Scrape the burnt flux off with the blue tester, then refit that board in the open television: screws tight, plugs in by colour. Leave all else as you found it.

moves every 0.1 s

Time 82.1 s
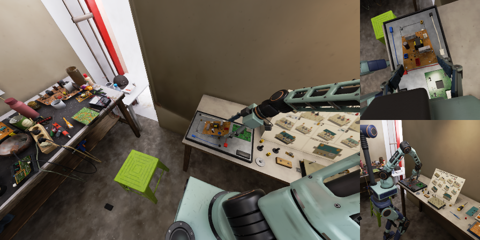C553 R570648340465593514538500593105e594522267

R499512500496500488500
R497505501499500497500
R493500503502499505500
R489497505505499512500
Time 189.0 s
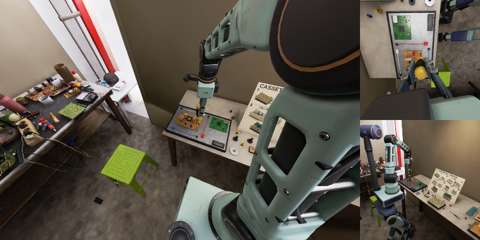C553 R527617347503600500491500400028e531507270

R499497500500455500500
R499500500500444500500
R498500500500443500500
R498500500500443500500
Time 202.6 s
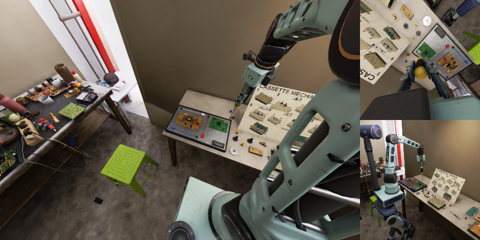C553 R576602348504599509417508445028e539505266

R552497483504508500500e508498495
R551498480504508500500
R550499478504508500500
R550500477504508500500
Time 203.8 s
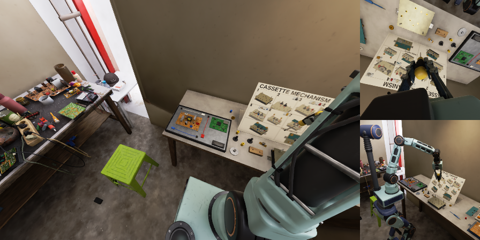C553 R641601319506597525403511480028e556508273

R550500476503508500500
R549500477504508500500
R549501477504508500500
R549501476504508500500
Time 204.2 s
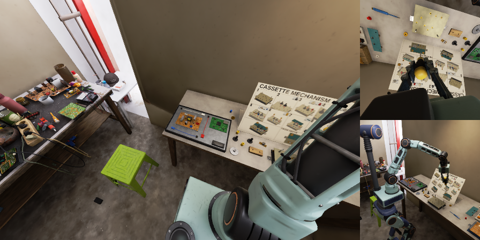C553 R660601310507595529401511491028e570514279

R550500476504508500500e538520506
R550500477504508501500
R551503480505509501500
R550507485505510500500
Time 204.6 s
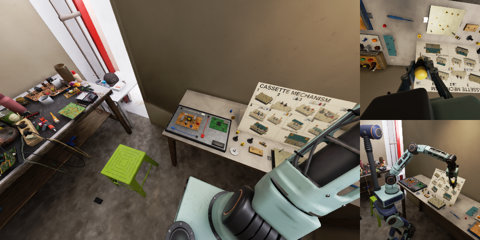C553 R684602300509593534400508505028e589524280

R548513497506510501500
R546520510506511502500
R541527521507511502500
R535530529507511502500
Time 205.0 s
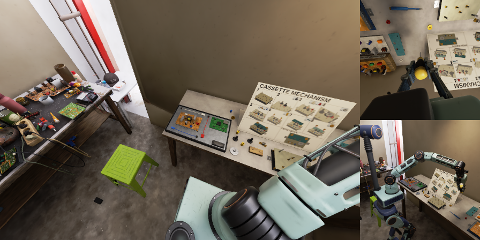C553 R703611305511591541402503521028e606539278

R529530531506510501500
R524530530505508501500
R517529526504505501500
R511528520502503500500
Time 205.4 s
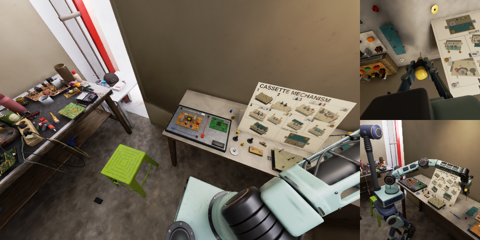C553 R712624316513589545405499530028e616553278

R506525516
R504521512500500499508
R501517505
R499514498
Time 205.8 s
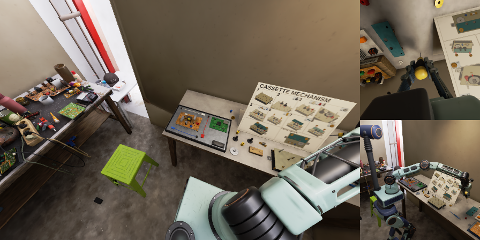C553 R714633320514588545405500530029e618559279

R496512491e497498504
R494513485
R494516482
R493519480
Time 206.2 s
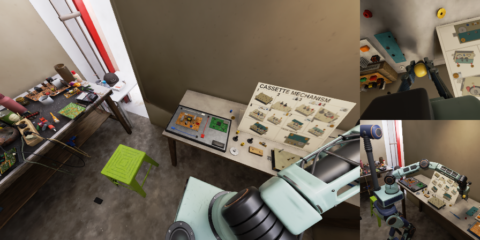C553 R712639313514588545405500531029e617558280

R494522481
R494523482
R494525485
R495526486
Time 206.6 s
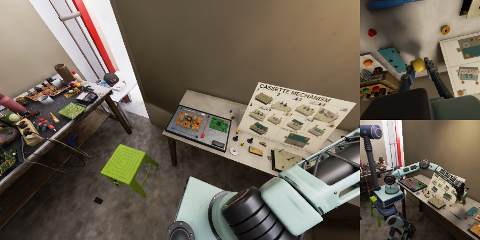C553 R709650306514588545405500531029e618558279

R496525489
R497524491
R498519494
R498515496
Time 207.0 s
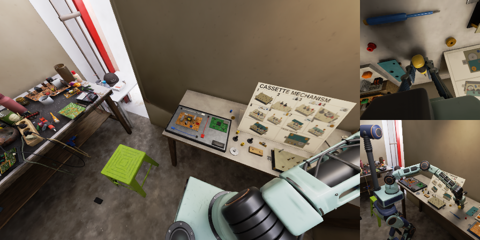C553 R708659303514588545405500530029e619561278

R498513497
R499512498
R500508499
hold
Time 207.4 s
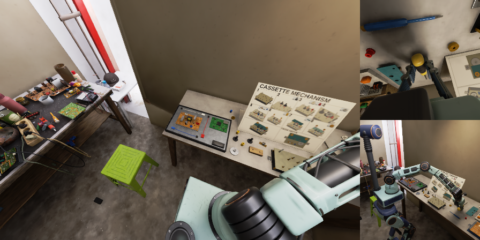C553 R708662302514588545405500531028e620562278

hold
R500503500500500501519
hold
hold
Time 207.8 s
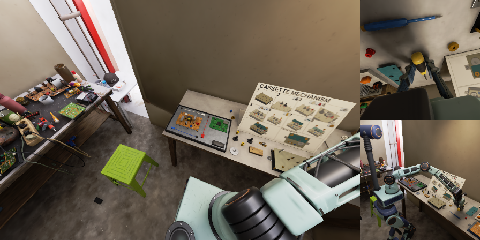C553 R708662302514588545405500531039e620562278

hold
hold
hold
R500496500e497499504
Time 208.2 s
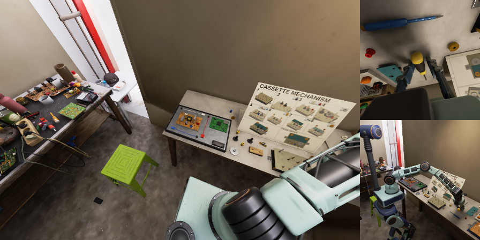C553 R708662302514588545405499531046e620563277

R500483500
R499469498
R497462492
R493462484500500499497
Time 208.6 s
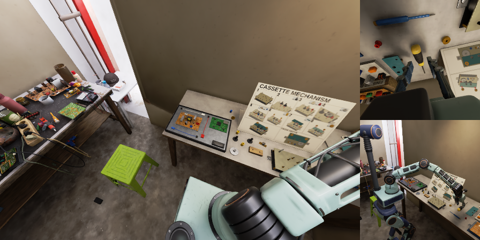C553 R707650300514588545405500531048e618556278

R488461475499498499500
R478466479497492496496
R469477496494483490500
R460486513491475486500e462464516
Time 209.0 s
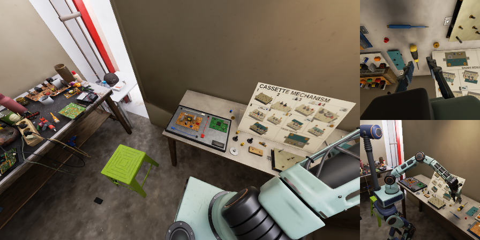C553 R698638294516589543402509519043e608541277

R454490522488470484500
R452492525487467483500
R452492527487467483500
R452492527486466484496
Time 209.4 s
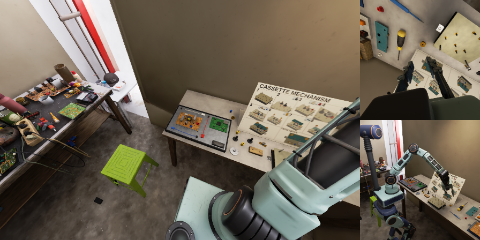C553 R675634305522591535414535464043e589525282

R452493526485466485500
R452494526485466486495
R452494526485466487500
R453494526484466488500
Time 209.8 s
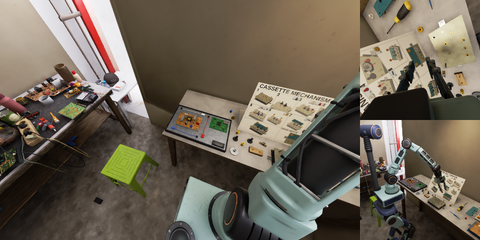C553 R655631316526593527452537420038e570515281

R452495526484466488500
R451495527483466489500
R451496527483466490500
R452497527483466490497
